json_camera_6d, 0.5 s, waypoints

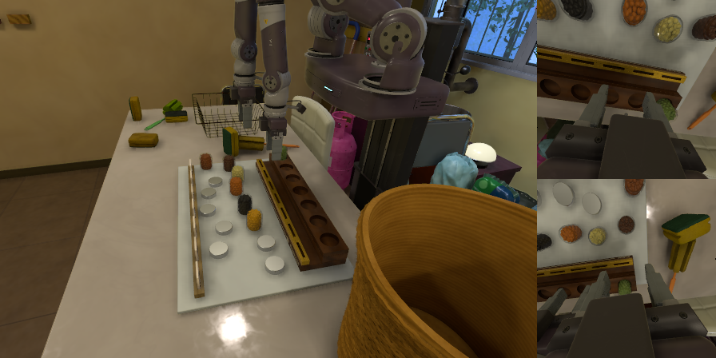R -80 -200 1010, -3 84 54, -29 -53 80, 59. L 16 -88 945, -3 84 54, -24 -53 81, 59. Base. Camera 582, 3 -84 -54
{"right": {"position": [-0.080, -0.200, 1.010], "rotation": [-0.956, 0.133, -0.260, -0.291, -0.528, 0.798], "gripper": 0.059}, "left": {"position": [0.016, -0.088, 0.945], "rotation": [-0.969, 0.108, -0.221, -0.244, -0.533, 0.810], "gripper": 0.059}, "base": [0.000, 0.000, 0.000]}

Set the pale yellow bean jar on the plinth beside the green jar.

{"right": {"position": [-0.101, -0.074, 0.998], "rotation": [-0.969, 0.100, -0.228, -0.246, -0.529, 0.812], "gripper": 0.059}, "left": {"position": [-0.019, 0.000, 0.833], "rotation": [-0.969, 0.103, -0.224, -0.244, -0.527, 0.814], "gripper": 0.059}, "base": [0.000, 0.000, 0.000]}
